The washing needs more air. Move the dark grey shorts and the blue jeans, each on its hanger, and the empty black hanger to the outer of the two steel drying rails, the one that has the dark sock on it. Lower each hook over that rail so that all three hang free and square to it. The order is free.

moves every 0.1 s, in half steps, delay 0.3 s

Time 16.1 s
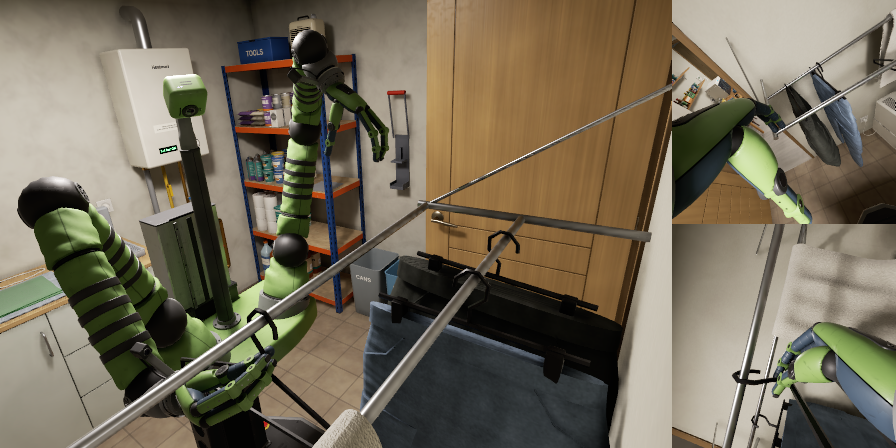C522 R469592359590459517519500402003t515531647i523552644m506547643e371547418 L507546470500600500420500561118t515527641i523390644m506390644e475543565

Rt501504500i499496499 L498500503497500500500t500498501i500503500m500503500
Rt500501500i499499500m500499500 L496506505490498500500t500493502i500508500m500508500
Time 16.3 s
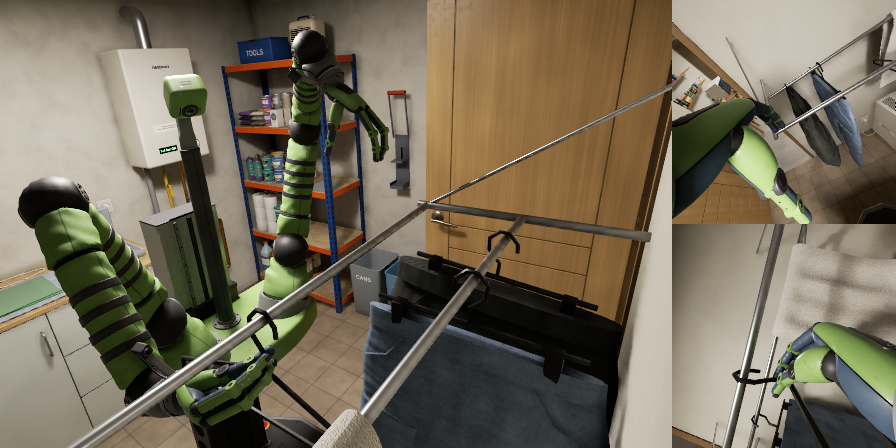C522 R469592359590459517519500402003t515531647i523552644m506547643e371547418 L507546470500600500420500561118t515527641i523390644m506390644e475543565

Rt500499500i499501500m500501500 L498514506479496501500t500489502i500512500m500512500
R496496502t500498500i500501500m500501500 L497524507468494502500t500490502i500512500m500512500
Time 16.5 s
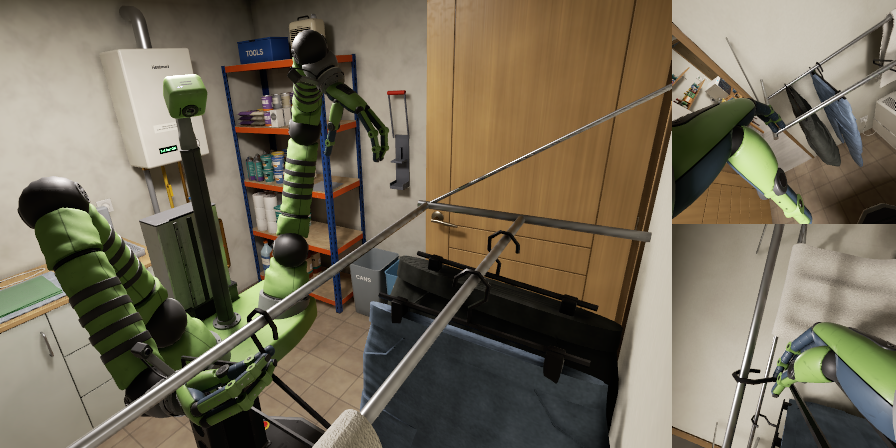C522 R469592359590459517519500402003t515531647i523552644m506547643e371547418 L507546470500600500420500561118t515527641i523391644m506390644e475543565

R490492500t500498500i500502499m500502499 L495530509461494504500t500492502i500512500m500512500
R473492499t500497500i500503499m500503499 L495536509456494503500t500490500i500512500m500512500
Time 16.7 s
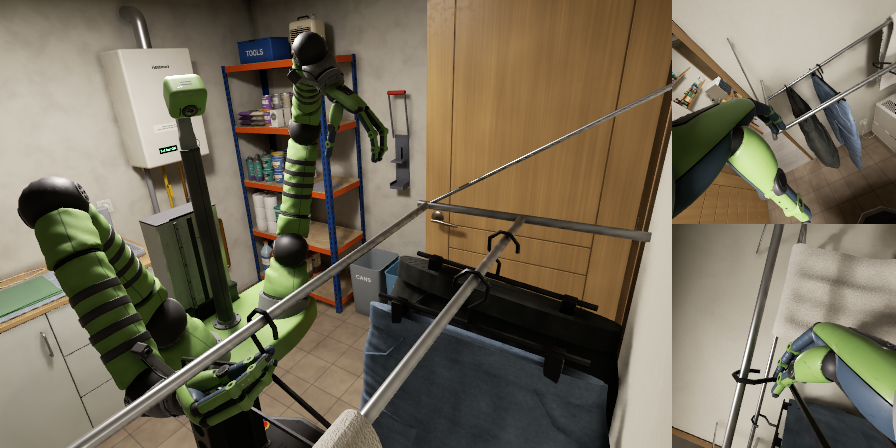C522 R469592359589459517519500402004t515530647i523553644m507547644e371547418 L507547470500600495420503560107t515520643i523398644m506398644e474544569

R456490498i500502500 L494536508456494503500i500512500m500512500
R445482502502496501500t500492500i500507500m500510500 L495538506455494505500i500512500m500512500
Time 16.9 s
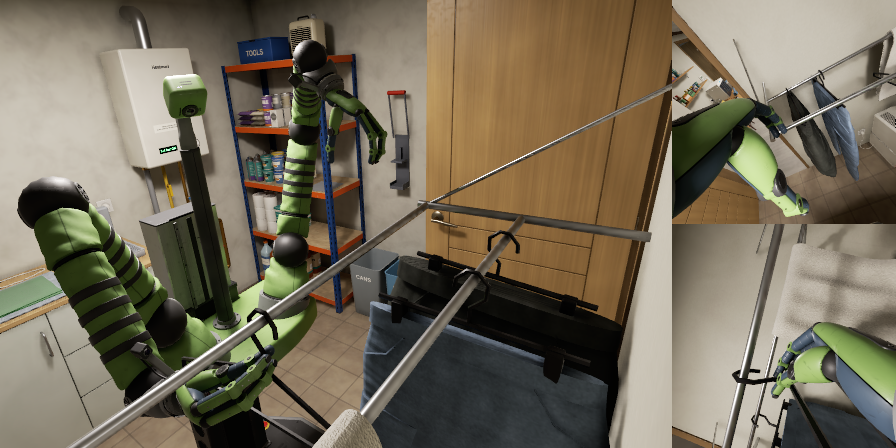C522 R469592359590459517519500402007t515529647i523553644m507548643e371547418 L507549469499599483419509557094t515515644i523406644m506405644e473545576

R443466511505492504500m500511500 L495538503454494507500t500495498i500512500m500512500
R455438528509486507500m500509501 L499540502455494508500t500491500i500512500m500512500
